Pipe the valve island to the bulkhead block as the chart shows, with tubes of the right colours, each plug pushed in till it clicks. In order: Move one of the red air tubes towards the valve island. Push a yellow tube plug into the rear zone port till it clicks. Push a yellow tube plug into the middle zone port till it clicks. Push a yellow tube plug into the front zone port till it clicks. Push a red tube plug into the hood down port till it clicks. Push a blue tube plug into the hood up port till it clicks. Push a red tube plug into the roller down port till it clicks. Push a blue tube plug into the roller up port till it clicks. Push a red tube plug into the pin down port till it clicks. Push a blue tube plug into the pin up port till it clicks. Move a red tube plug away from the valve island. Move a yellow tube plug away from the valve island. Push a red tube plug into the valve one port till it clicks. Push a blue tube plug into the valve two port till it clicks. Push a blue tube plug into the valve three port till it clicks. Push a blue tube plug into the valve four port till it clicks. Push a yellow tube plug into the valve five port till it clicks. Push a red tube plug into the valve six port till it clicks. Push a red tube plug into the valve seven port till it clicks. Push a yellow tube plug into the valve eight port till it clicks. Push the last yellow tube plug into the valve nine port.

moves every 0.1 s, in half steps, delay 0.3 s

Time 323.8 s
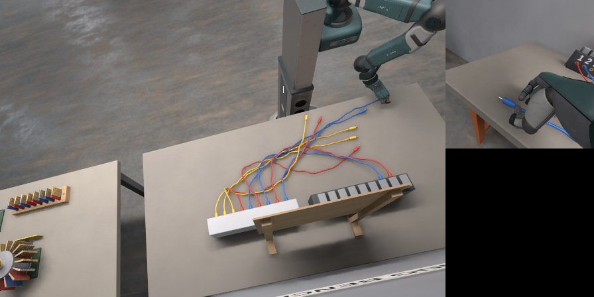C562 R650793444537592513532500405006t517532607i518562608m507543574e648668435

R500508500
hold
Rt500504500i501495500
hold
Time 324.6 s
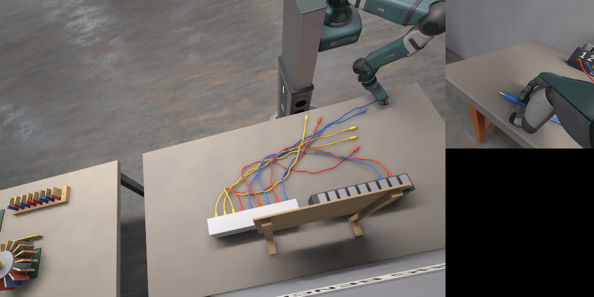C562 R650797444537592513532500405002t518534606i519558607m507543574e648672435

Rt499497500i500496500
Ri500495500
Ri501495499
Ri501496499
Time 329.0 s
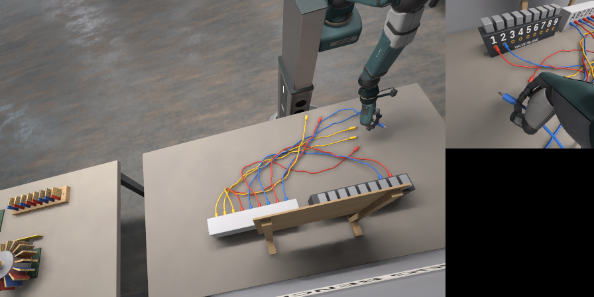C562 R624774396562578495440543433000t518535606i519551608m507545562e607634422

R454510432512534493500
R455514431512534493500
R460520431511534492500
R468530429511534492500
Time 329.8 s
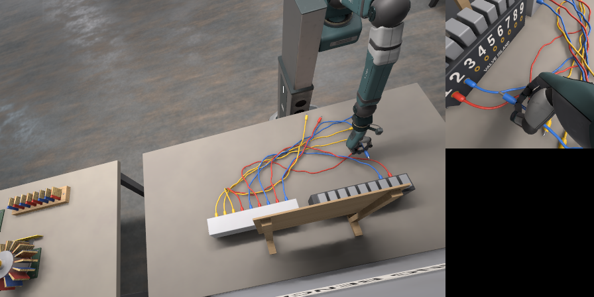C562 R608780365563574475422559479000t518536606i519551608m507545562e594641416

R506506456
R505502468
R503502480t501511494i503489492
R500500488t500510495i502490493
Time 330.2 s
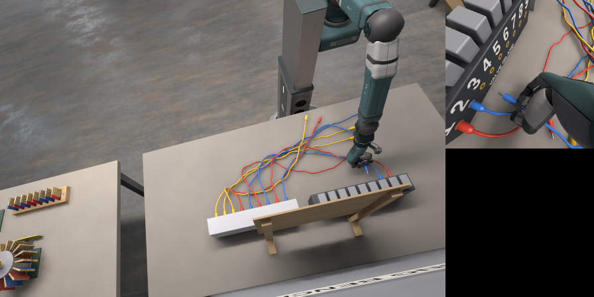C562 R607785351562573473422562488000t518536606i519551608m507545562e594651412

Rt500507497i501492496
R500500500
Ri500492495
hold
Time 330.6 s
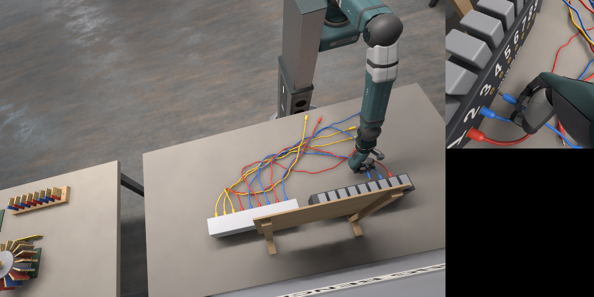C562 R608786346562573472422562488000t518535606i519551608m507545562e594654411

hold
hold
R500500500502500499500
R500500500504500500500
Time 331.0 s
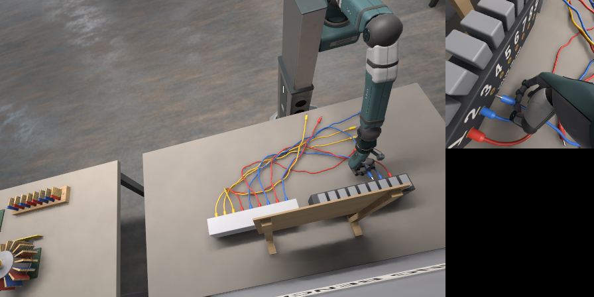C562 R608786346562573472422562488000t519535607i522550609m507545562e594654411

R499500498507500501500
R501500497507502501500
R502498495512502500500
R502498495517502502500
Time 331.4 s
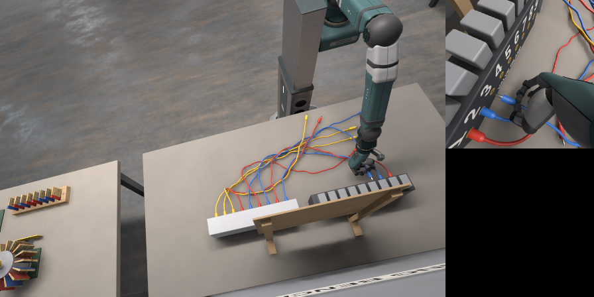C562 R608786346562574473422562489000t519535607i522550609m507545562e594654411

R501500493514502501500
R500500496509502500500
R499500498504500500500
R500500500503500501500
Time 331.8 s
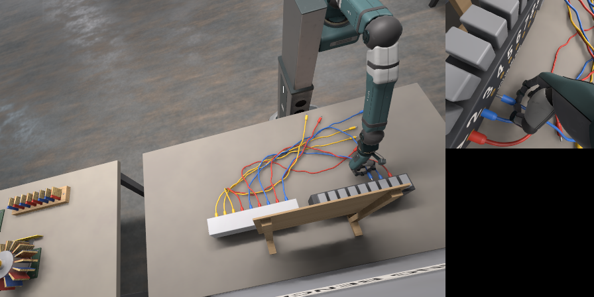C562 R608786345561576479422562495000t519535607i522550609m507545562e594656411

R501500497
R502500492
R501500490
R502498492
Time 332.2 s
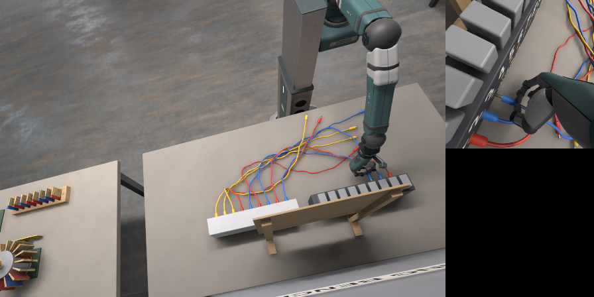C562 R608786345561577482421562499000t519535607i522550609m507545562e594657411

R501498493
R501500493
Rt500509495i499492494
R502498495500500500500t500511494i499491493
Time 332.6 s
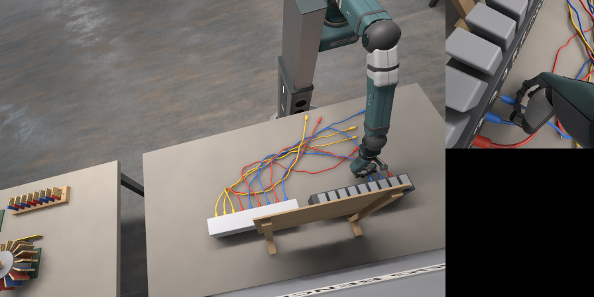C562 R608786343561577483421562499000t519535607i522550609m507545562e594659410

Rt500512494i500489492
R501500497t501513493i502488491
Rt501515492i502486490
Rt502518489i504484487
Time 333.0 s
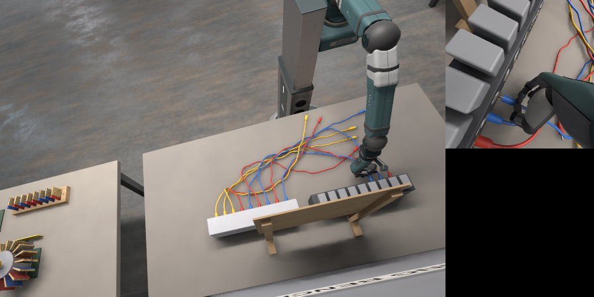C562 R609786342561577483421562499000t518535607i520551609m507545562e594659410

R501498493t502520487i504482485
R502498487t502521487i504481485
R503498485
R503500485
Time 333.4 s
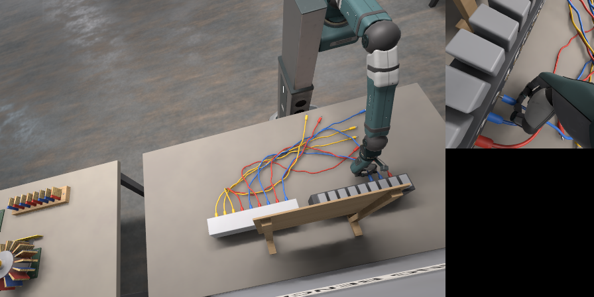C562 R609786342561577483421562499000t518535607i520550608m507545562e594659410

R503498480
R503496476
R505496472
R505498477
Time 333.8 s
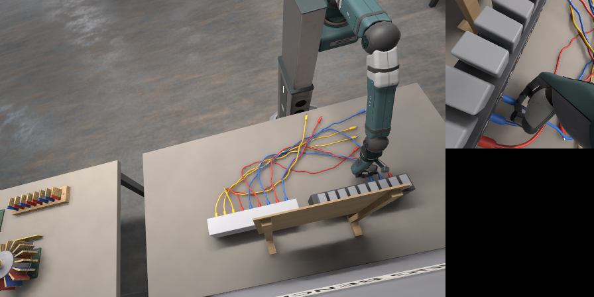C562 R609786341561577483421562499000t518536607i519550608m507545562e595660410

hold
R504498477
R501498486
R500500496
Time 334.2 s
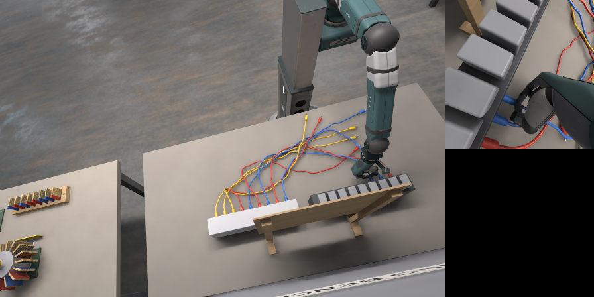C562 R609786340561577483421562499000t518536607i519551608m507545562e595662410

R500502504
R499502510
R498502513
Ri504481484
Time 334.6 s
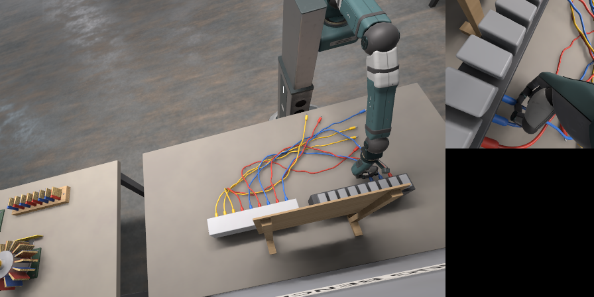C562 R609786340561577482421562499000t518536607i519551608m507545562e595661410

hold
hold
Ri504482485
Rt501514491i502489490m500499503
Rt500504497i500502497m500498507
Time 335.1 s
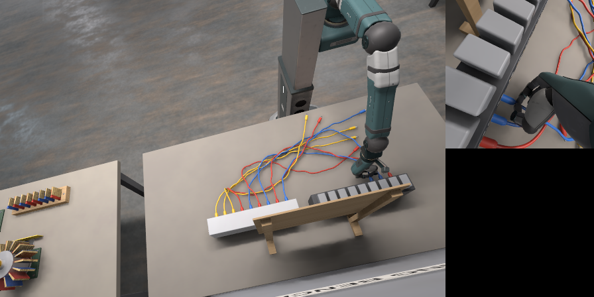C562 R609786340561577482421562499000t518536607i520550608m507545562e594660410

Rt500497499i499510499m499498511
Rt499496500i498511500
Rt499495500i498510500m500500502
Ri499504501m500501502
Rt500499500
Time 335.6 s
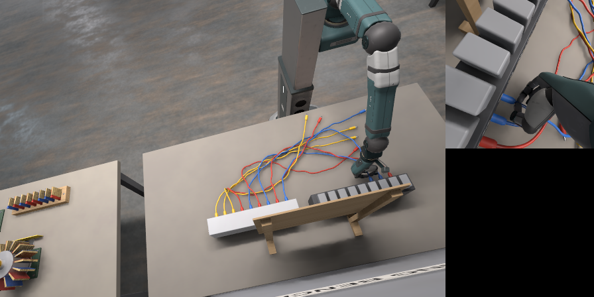C562 R609786341561577483421562499000t518535606i519556607m506543571e595660410

R500498500t500501500i500499500m500500502
R493486504
R487474509i500499500
R486462521496492502500i500499500
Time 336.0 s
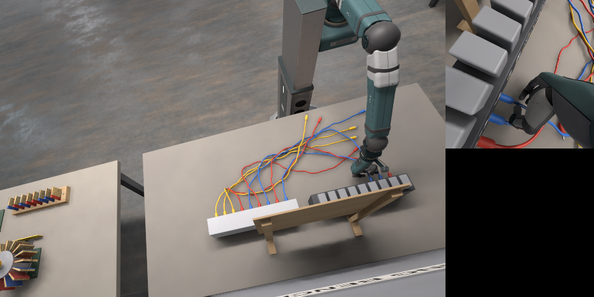C562 R609786341561577483421562499007t518531606i518563608m506544574e594660410

R490458535493482504500
R501460543491474505500
R511468549489468506500
R518478549489464506500
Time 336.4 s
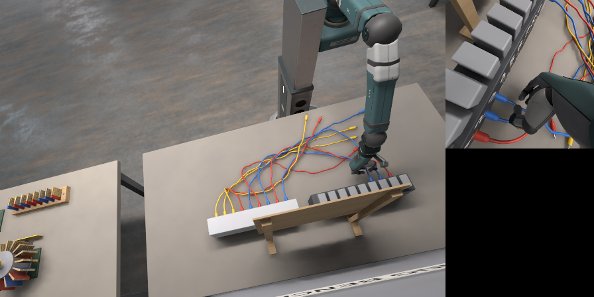C562 R606780345561577484421561495005t518532606i518562608m506543574e593654412

R522488549489464506500
R525494550489464506500
R526498552490464508500
R527500554490464508500
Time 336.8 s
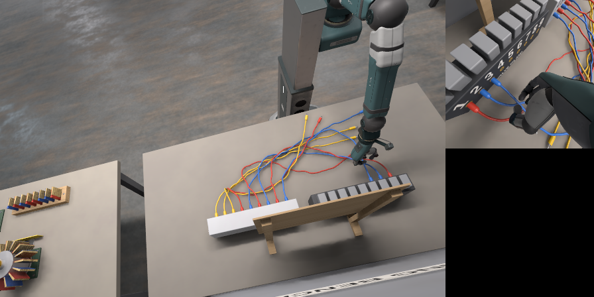C562 R609774355561579492423557471005t518533606i518562608m506543574e594642416

R527502554489464508500
R527504554489466508500
R526504552489466508500
R526504552489466508500
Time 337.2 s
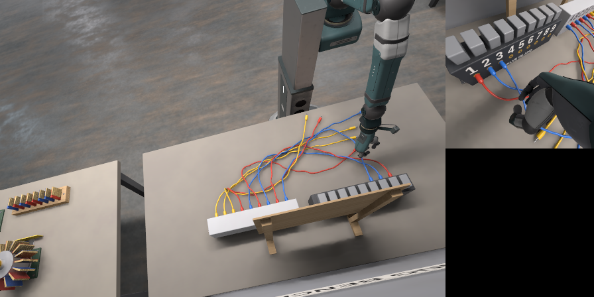C562 R614773367557582502431549447005t518533606i518562608m506543574e597637419

R527504554489466508500
R527506554489466508500
R528506551489464508500
R528506551490464510500
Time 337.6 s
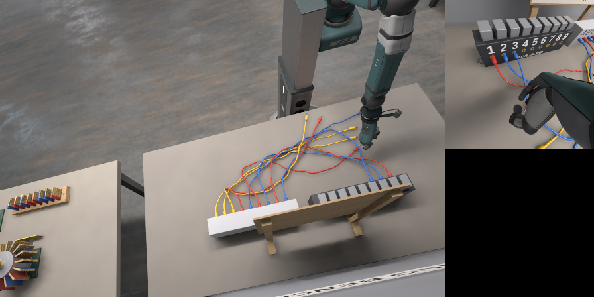C562 R618774378551586509445540427005t518533606i518562608m506543574e600634420

R526506552489466508500
R526508552489466508500
R528508551489466508500
R528508551489466508500
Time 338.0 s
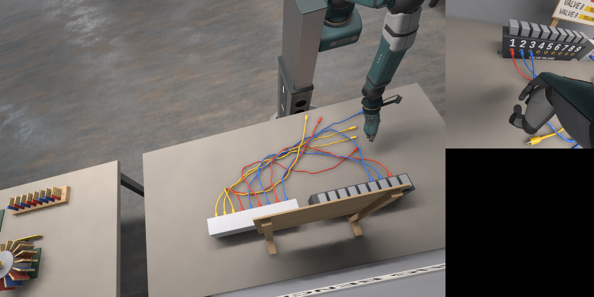C562 R623776390541590513464530412005t518533606i518562608m506543574e605634422

R525508550487466509500
R525506550487466509500
R527506549487466509500
R527508549487466509500
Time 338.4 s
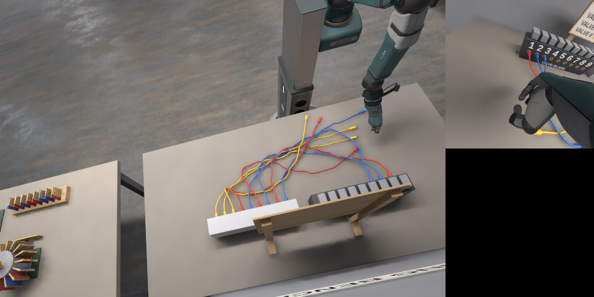C562 R628778400531594514486519403005t518533606i518562608m506543574e611635423

R527508549487466509500
R526508547487466509500
R525508546488468507500
R519506540489472506500
